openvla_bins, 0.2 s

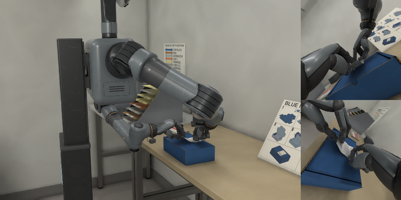R 235 207 1499, 0 94 34, -14 -33 93, 0, tips 35 77 94, 30 111 120, 6 40 65, -13 38 59. L 146 170 1515, 71 57 42, -58 81 -11, 0, tips 16 -40 123, 24 -55 124, 6 -55 123, -13 -49 120. Base. Camera 1344, -2 -98 -18

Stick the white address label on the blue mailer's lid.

128 128 128 128 128 128 0 128 128 128 128 128 128 128 128 128 128 128 128 128 127 128 128 128 128 12 128 132 128 128 124 128 128 124 128 128 125 128 128 128 128
